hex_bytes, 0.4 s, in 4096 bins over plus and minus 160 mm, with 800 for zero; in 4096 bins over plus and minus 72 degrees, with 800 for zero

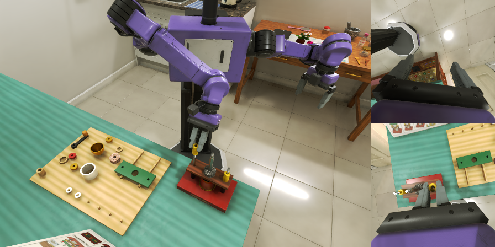R 47 542 460, -24 86 -44, -88 0 48, 19. L 510 502 685, 0 100 0, 50 0 -87, 94. Base. Camera 1553, 1 69 72, 100 -2 0

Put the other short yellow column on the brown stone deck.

7E580783A800800800FFF800800800800800800000800800800
